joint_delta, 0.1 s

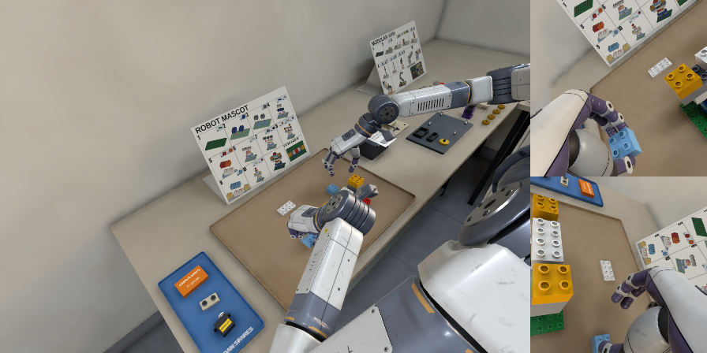R joints 45 48 -69 101 67 -44 -6, 504 -131 146, -4 6 -100, 60 80 2, 49, tips 15 15 124, 24 79 125, 7 79 125, -10 40 66, -22 39 59. L joints 19 45 -58 133 6 -85 67, 394 145 165, 0 0 -100, -100 1 0, 26, tips 15 -26 124, 23 -67 125, 6 -67 125, -10 -42 57, -22 -41 52. Torso joints 805. Base. Camera 114 481 784, 58 -45 -68, -66 -74 -8

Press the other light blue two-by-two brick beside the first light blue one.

R517460478380657497216501t500500500i500500500m500500500l500500499 L567372481481499377485485t503471489i498516495m499515494r499499499l500500500 B500500500
